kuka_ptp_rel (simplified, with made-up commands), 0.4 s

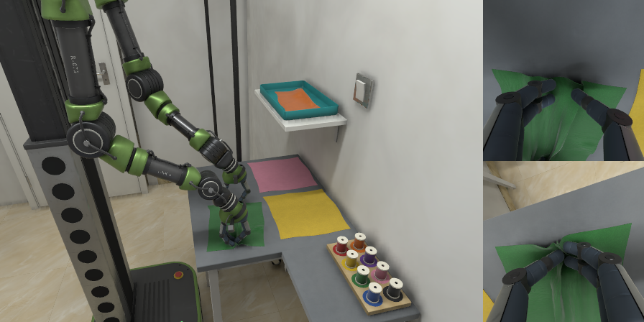R joints 3 -13 74 -14 -22 -160, 387 -248 16, 0 0 -100, -98 20 0, 0, tips 0 -8 143, 12 8 145, -12 8 145. L joints -43 10 52 -42 -37 -113, 430 -48 29, 0 0 -100, 100 -8 0, 21, tips 0 19 145, 12 -19 147, -12 -19 147. Torso joints 845. Base. Camera 263 -1042 777, 17 85 -50, 98 -21 -3

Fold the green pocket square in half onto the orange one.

L: PTP_REL {A1 0.06, A2 1.50, A3 -4.18, A4 -2.61, A5 1.97, A6 3.16}
L: GRIP(9.7)
L: SET_thumb({thumb_x 0.0, thumb_y -6.1, thumb_z -2.3})
L: SET_index({index_x 0.0, index_y 4.2, index_z -1.2})
L: SET_middle({middle_x 0.0, middle_y 4.2, middle_z -1.2})
